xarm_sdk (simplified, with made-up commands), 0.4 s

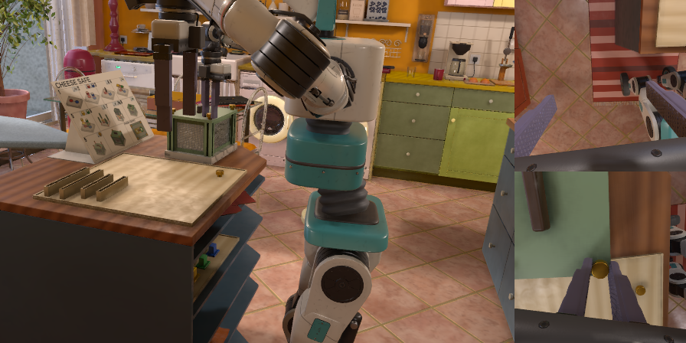R 429 -312 1032, 0 0 -100, -93 37 0, 24. L 311 369 1170, 0 0 -100, 0 -100 0, 128. Base. Camera 38 1182 1356, 14 -94 -32, -98 -16 5
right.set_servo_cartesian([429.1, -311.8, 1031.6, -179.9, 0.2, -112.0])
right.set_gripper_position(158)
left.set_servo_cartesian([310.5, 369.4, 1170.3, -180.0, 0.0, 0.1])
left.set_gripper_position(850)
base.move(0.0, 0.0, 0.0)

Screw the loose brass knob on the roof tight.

right.set_servo_cartesian([429.0, -312.0, 1031.5, -179.8, 0.1, -114.9])
right.set_gripper_position(244)
left.set_servo_cartesian([310.3, 369.5, 1170.3, -180.0, 0.0, 0.1])
